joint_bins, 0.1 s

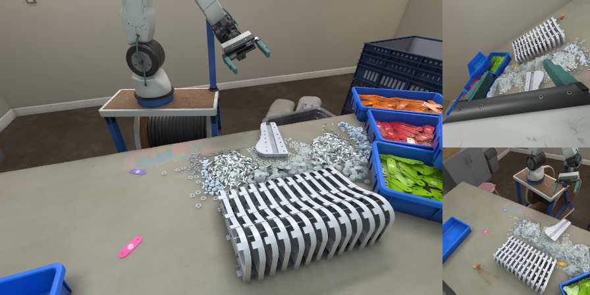R joints -90 2 144 -102 62 -15, 429 389 270, 87 41 -29, 31 -89 -33, 110. Camera 1178 322 481, -80 -4 -60, -3 100 -3

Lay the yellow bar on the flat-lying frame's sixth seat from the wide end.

128 128 128 128 128 128 162
